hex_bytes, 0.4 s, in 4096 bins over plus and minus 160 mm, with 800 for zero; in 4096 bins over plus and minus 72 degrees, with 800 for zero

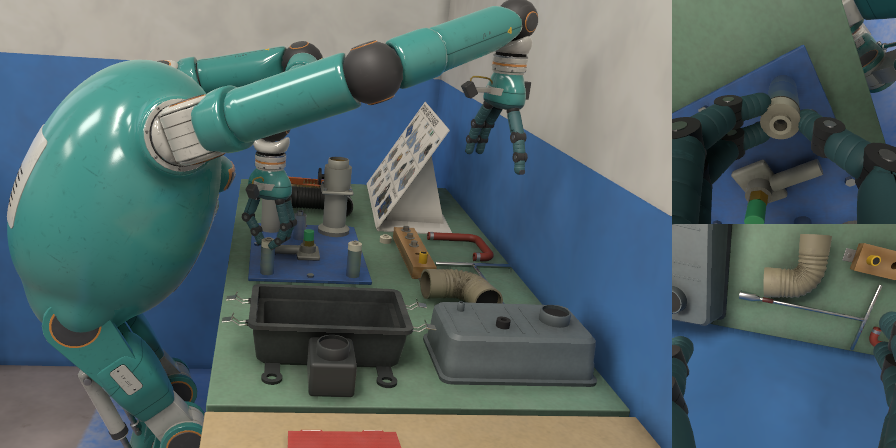R 308 270 1242, 0 100 0, -34 0 94, 126, tips 0 -75 146, 12 74 147, -12 74 147. L -102 493 1332, 1 100 -1, -91 1 42, 16, tips 0 17 145, 12 -17 146, -12 -17 145. Base. Camera 572, 2 32 95, 100 -7 0

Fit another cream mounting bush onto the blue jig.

8008008008008008000008008008008008008008008008008017FE7BE800800800F6380089484B80079282880079F821800800800
